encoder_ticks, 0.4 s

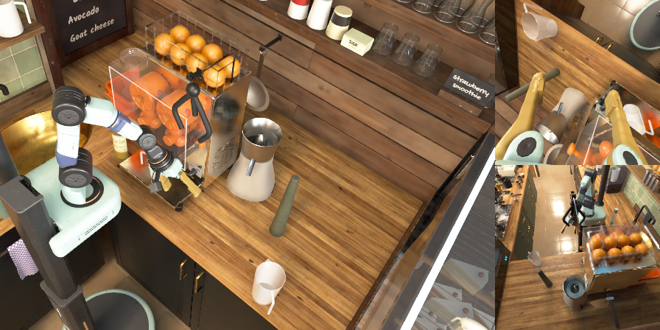R joints 39 -2 137 -22 21 -32, 258 -199 1243, 24 -37 -90, -17 89 -42, 100. Torso joints 986. Camera -301 -710 2264, 57 32 -76, 61 -78 13
2489,2021,3611,1794,2289,1681,100,986

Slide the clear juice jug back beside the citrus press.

2614,2144,3556,1834,2122,1725,100,986
